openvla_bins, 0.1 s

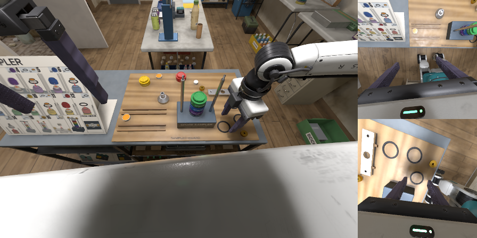R 201 8 479, 1 50 87, 19 85 -49, 70. L -219 -36 227, 0 50 87, 99 -14 9, 128. Base. Head -6 60. Camera 486, 0 -50 -87

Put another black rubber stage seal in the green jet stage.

128 131 133 128 128 128 139 128 128 128 128 128 128 255 128 128 128 128 128
